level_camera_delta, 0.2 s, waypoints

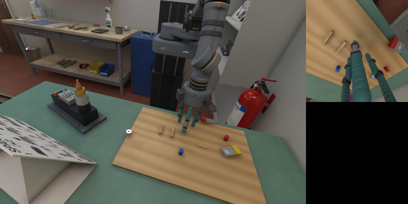R 183 454 454, -1 100 0, 36 0 93, 57. Base. Camera 507, 5 60 80, 100 -8 0

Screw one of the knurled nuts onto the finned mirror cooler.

R500507500500500500482 B500500500
